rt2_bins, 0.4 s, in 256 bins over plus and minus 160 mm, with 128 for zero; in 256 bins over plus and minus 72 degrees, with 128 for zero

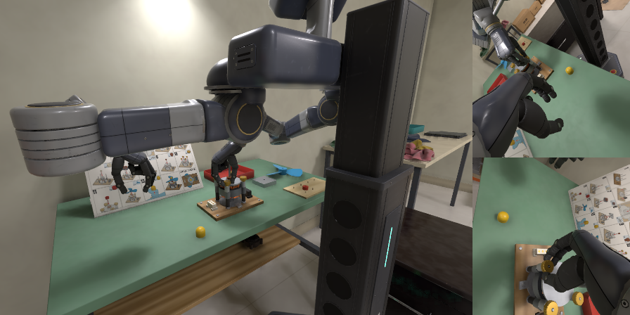R 286 103 113, -2 -11 -99, 54 83 -10, 16, tips 13 29 124, 24 60 125, 6 59 125, -10 42 56, -22 41 51. L 321 385 152, 1 0 -100, 35 94 0, 40, tips 15 -19 124, 24 -74 125, 7 -74 125, -10 -40 66, -22 -39 59. Base. Camera -312 503 388, 78 -58 -26, -60 -80 -2

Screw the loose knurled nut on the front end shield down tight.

0 128 128 129 127 128 141 208 123 110 133 129 137 130 128 135 130 128 127 129 128 127 129 128 128 128 128 128 128 149 128 128 128 128 128 128 128 128 128 128 128 128 128 128 128 128 128 128
